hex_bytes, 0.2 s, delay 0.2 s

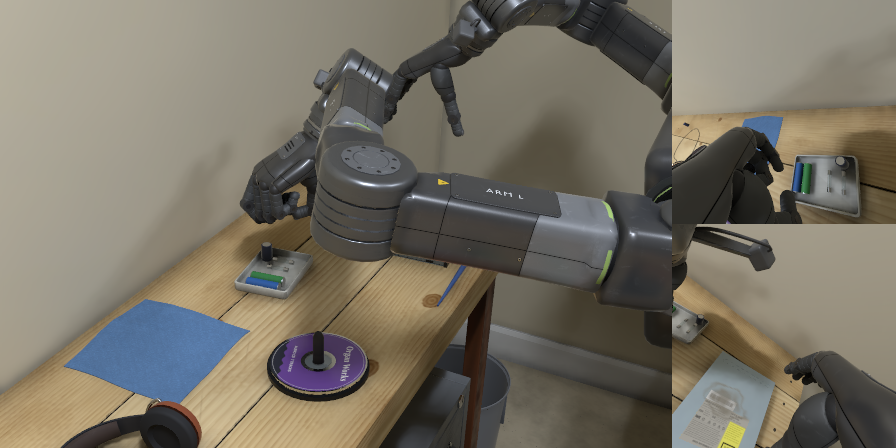R 133 486 1239, 0 100 0, -89 0 46, 96, tips 15 -12 123, 21 106 124, 4 106 125, -13 107 122, -28 104 102. L -66 569 1062, 3 100 0, 96 -3 28, 13, tips 17 -27 106, 18 -66 107, 6 -43 74, -10 -41 66, -21 -39 60. Camera 664, 0 47 88, 100 -1 0

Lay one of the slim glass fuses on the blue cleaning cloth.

8008018008008008000008008008008008008008008008008008008008008008008467F38DD8038057D1DDC800800800800800800800800800800800800800800800
